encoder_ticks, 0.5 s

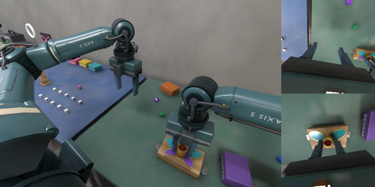R joints 96 -4 -95 90 -84 84 -104, 362 112 52, 0 1 -100, 28 -96 -1, 36. L joints 101 75 -86 108 -82 103 -141, 400 377 141, 0 -1 -100, 10 -100 1, 70. Torso joints 262. Base. Camera 97 56 427, 63 52 -58, 64 -77 0
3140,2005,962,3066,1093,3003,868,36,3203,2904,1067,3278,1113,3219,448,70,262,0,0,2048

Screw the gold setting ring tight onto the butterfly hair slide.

3148,2004,954,3067,1100,2995,1184,0,3203,2904,1067,3278,1113,3219,448,70,262,0,0,2048
